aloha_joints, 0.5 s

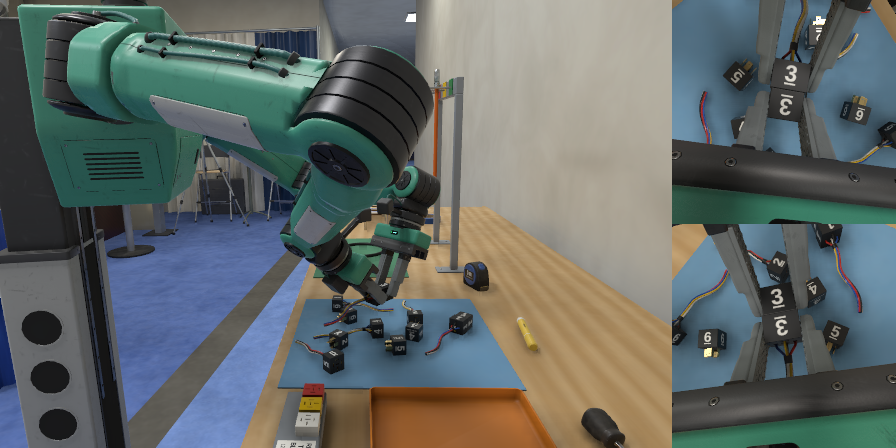R joints 78 41 -125 128 3 -57 -86, 474 -103 101, 61 35 -72, 50 -87 1, 30. L joints 54 8 -70 80 78 -93 97, 504 -85 105, -37 -23 -90, -52 85 0, 27. Torso joints 699. Base. Camera 293 -905 415, 14 97 -21, 99 -14 -2
[0.949, 0.138, -1.217, 1.400, 1.357, -1.623, 1.699, 0.25, 1.367, 0.723, -2.174, 2.232, 0.057, -0.997, -1.507, 0.27, 0.699, 0.000, 0.000, 0.000]

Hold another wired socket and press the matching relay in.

[0.955, 0.139, -1.218, 1.393, 1.354, -1.628, 1.694, 0.00, 1.369, 0.730, -2.180, 2.241, 0.055, -0.993, -1.517, 0.00, 0.699, 0.000, 0.000, 0.000]
